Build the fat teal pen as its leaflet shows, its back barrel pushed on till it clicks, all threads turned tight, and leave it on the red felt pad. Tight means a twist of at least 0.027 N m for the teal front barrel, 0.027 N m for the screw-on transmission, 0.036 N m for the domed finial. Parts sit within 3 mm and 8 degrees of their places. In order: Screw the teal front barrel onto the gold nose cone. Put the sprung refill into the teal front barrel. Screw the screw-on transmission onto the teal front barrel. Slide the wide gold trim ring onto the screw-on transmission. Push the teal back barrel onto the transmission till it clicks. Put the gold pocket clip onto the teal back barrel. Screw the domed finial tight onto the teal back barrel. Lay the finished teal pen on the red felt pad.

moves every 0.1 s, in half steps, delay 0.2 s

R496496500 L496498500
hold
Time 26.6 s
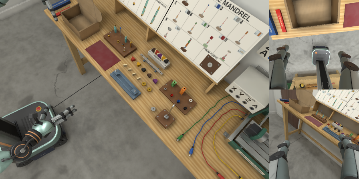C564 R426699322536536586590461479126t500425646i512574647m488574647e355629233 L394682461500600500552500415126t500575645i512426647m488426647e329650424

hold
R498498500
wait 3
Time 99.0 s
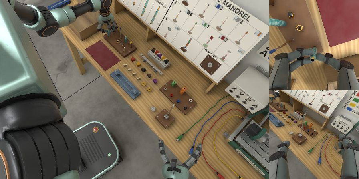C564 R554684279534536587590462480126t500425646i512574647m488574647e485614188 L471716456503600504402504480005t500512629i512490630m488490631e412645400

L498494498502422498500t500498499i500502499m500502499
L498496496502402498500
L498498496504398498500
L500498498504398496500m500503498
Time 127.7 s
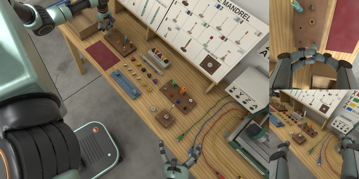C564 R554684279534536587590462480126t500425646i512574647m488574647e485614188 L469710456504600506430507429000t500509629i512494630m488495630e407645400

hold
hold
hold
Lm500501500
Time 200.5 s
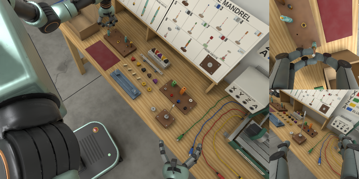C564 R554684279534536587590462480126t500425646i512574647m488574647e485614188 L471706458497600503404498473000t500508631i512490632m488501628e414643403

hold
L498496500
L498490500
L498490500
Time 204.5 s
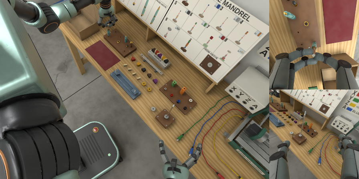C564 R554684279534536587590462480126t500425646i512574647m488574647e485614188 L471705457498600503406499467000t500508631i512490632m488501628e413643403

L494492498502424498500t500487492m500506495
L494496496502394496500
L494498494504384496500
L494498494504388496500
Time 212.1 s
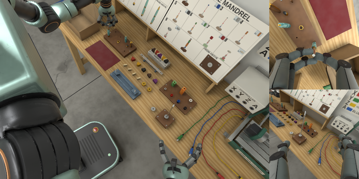C564 R554684279534536587590462480126t500425646i512574647m488574647e485614188 L471704458497600503410499456000t500508631i512490632m488501628e413643403

L494498496502398496500
L494498494504398496500
L496498494502398498500
L496500494502406498500
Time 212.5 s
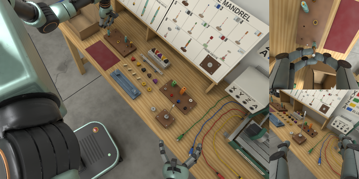C564 R554684279534536587590462480126t500425646i512574647m488574647e485614188 L470704457498600503456502410000t500508631i512490632m488501628e411644402

L498504496502438498500
L498508498500484498500
L498506502498542500500
L498502506498588502500
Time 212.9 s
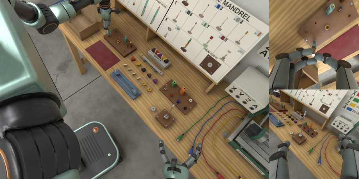C564 R554684279534536587590462480126t500425646i512574647m488574647e485614188 L470705456498600503498503400000t500508631i512490632m488501628e411644402

L500502506498612504500
L500500506498618504500
L502502504498616504500
L502500504498610504500
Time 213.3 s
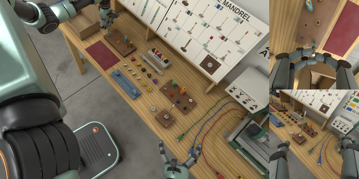C564 R554684279534536587590462480126t500425646i512574647m488574647e485614188 L470705457498600503432501426000t500508631i512490632m488501628e412644402

L502496502498570502500
L500492500500520500500
L496490500502458498500
L492492497502410498500
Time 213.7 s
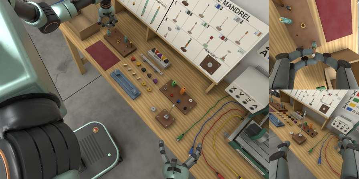C564 R554684279534536587590462480126t500425646i512574647m488574647e485614188 L471705458498600503405499468000t500508631i512490632m488501628e413644403

L492496493502388496500
L494498494502384496500t500486490i500519487
L496498494502384496500
L496500494502392496500
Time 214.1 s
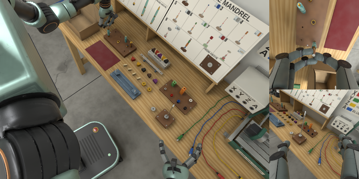C564 R554684279534536587590462480126t500425646i512574647m488574647e485614188 L470704457497600503459502409000t500508631i512490632m488501628e412644402

L496504496502428498500
L498508498500482500500
L500506502500542500500
L498504504498590502500
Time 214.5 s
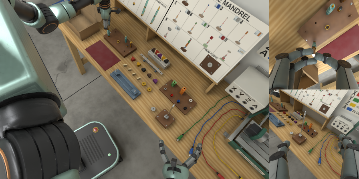C564 R554684279534536587590462480126t500425646i512574647m488574647e485614188 L470705456497600503498503400000t500508631i512490632m488501628e412644402

L498502506498614504500
L500502506498616504500
L502502504498616504500
L502500504498608504500
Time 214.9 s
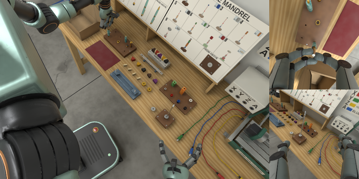C564 R554684279534536587590462480126t500425646i512574647m488574647e485614188 L470706457498600503432501426000t500508631i512490632m488501628e412644402

L502496502498572502500
L500492500498520500500
L496490500500458500500
L492492497502410498500
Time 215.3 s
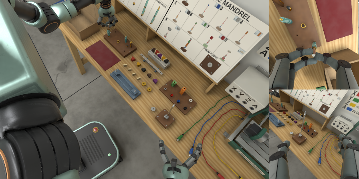C564 R554684279534536587590462480126t500425646i512574647m488574647e485614188 L471705458498600503407499465000t500508631i512490632m488501628e413643403

L492496493504390496500
L494498494504386496500
L496498494502384496500
L496500494502390496500
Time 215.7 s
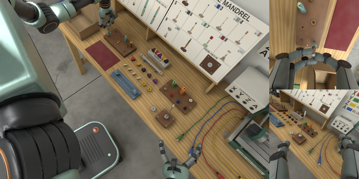C564 R554684279534536587590462480126t500425646i512574647m488574647e485614188 L470704457497600503459502409000t500508631i512490632m488501628e412644402

L496504496502430498500
L496508498500480500500
L498506502498542500500
L500504504498590502500
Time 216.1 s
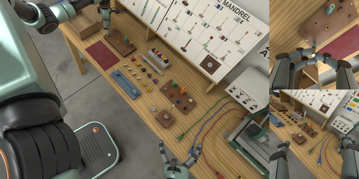C564 R554684279534536587590462480126t500425646i512574647m488574647e485614188 L470705456497600503498503400000t500508631i512490632m488501628e411644402

L500502506498612504500
L500502506498618504500
L502502504498616504500
L502502504498608504500
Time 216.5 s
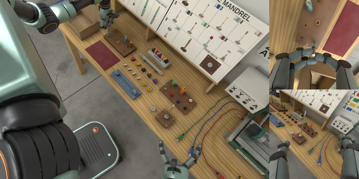C564 R554684279534536587590462480126t500425646i512574647m488574647e485614188 L470706457498600503425500434000t500508631i512490632m488501628e412644402

L500502502498570502500
L498502500498528502500
hold
L498502500500502500500
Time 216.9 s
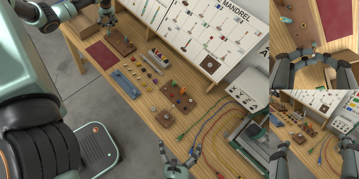C564 R554684279534536587590462480126t500425646i512574647m488574647e485614188 L471706458498600503405499470000t500508631i512490632m488501628e413643403

hold
hold
L496496500
L498490500
